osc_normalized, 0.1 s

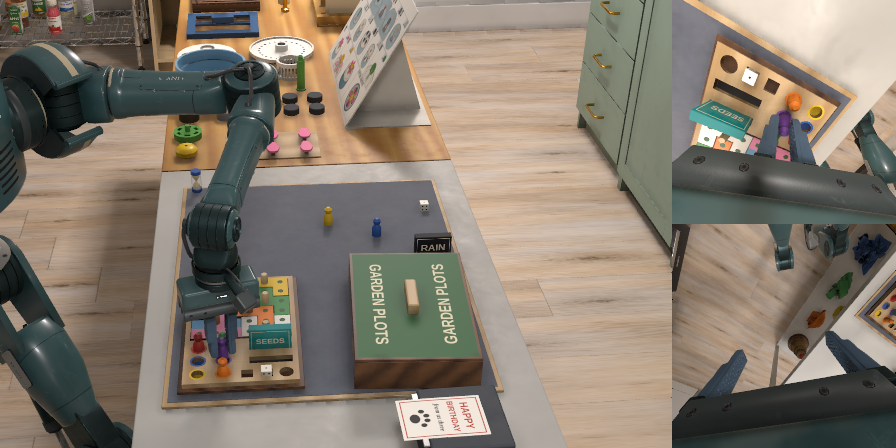R 369 -194 283, 0 0 -100, 0 100 0, 110. L 457 167 51, 0 0 -100, -52 -86 0, 16. Base. Camera 1337 -639 993, -54 66 -53, 77 64 0

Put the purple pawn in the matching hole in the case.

[0.000, 0.000, 0.000, 0.000, 0.000, 0.000, -1.00, 0.005, 0.003, -0.012, 0.000, 0.000, 0.000, 0.82, 0.000, 0.000, 0.000]
